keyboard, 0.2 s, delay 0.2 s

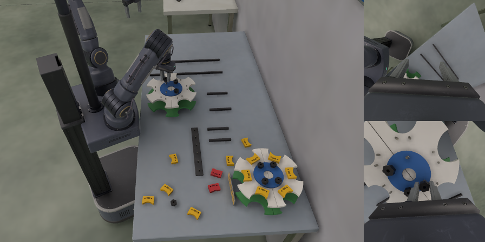R -105 1051 1284, 0 100 0, -91 -1 41, 26. L -292 814 1607, 0 100 0, 65 0 76, 81. Base. Camera 2036, -1 74 67, 100 1 0

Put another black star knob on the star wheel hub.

R> d1 f5 x12
